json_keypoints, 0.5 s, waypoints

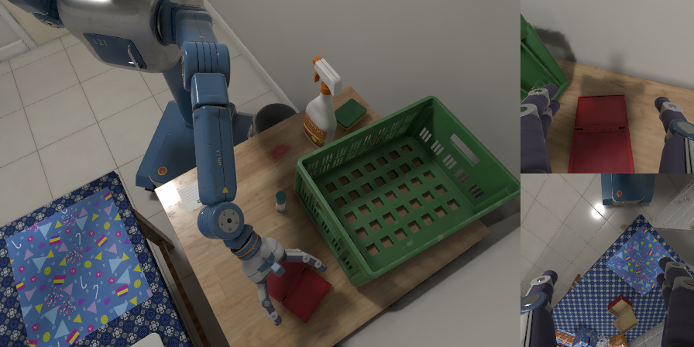R 550 -225 1246, 0 0 -100, 0 100 0, 126, tips 0 -75 146, 12 74 147, -12 74 147. L 705 658 972, 31 72 -62, 88 -46 -10, 125, tips 0 72 146, 12 -71 146, -12 -71 146. Camera 785 632 1690, -41 -15 -90, -24 97 -5
{"right": {"points": [550.2, -224.7, 1365.8, 549.7, -297.8, 1245.8, 549.7, -151.7, 1245.8], "thumb": [0.0, -74.9, 145.6], "index": [11.5, 73.6, 146.7], "middle": [-11.5, 73.6, 146.7]}, "left": {"points": [668.4, 571.3, 1046.3, 769.3, 624.9, 964.9, 641.0, 691.6, 979.6], "thumb": [0.0, 71.8, 145.8], "index": [11.5, -70.7, 146.4], "middle": [-11.5, -70.7, 146.4]}}

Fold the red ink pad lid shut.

{"right": {"points": [549.9, -225.1, 1365.9, 549.6, -298.2, 1245.9, 549.6, -152.1, 1245.9]}, "left": {"points": [671.1, 607.7, 991.2, 775.0, 663.3, 914.8, 645.8, 730.3, 927.3], "thumb": [0.0, 72.6, 145.7], "index": [11.5, -71.4, 147.1], "middle": [-11.5, -71.4, 147.1]}}
